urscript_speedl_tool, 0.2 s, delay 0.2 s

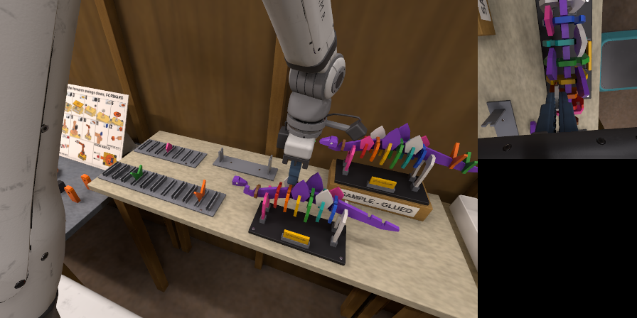R 122 335 370, -1 100 0, -37 -1 -93, 4. Base. Camera 471, 0 61 79, 100 -1 0

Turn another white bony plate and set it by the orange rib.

speedl(in_tool([0.000, 0.000, 0.002, 0.00, 0.00, 0.02]), a=5)
rq_move(212)
set_base([0.000, 0.000, 0.00])
